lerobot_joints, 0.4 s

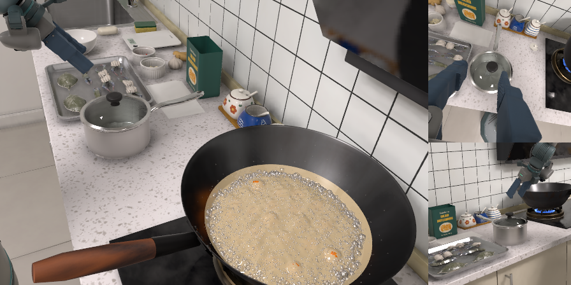R joints -3 7 138 -75 29 -64, 474 -93 1105, 42 -45 -79, -73 -68 0, 60. Torso joints 262. Camera -142 -592 1470, 76 23 -61, 33 -94 6
{"j1.pos": -2.9, "j2.pos": 7.5, "j3.pos": 137.5, "j4.pos": -74.7, "j5.pos": 29.0, "j6.pos": -64.1, "grip.pos": 67, "t1.pos": 262.4}

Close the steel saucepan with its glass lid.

{"j1.pos": -3.2, "j2.pos": 7.0, "j3.pos": 137.5, "j4.pos": -73.5, "j5.pos": 29.3, "j6.pos": -65.1, "grip.pos": 67, "t1.pos": 262.3}
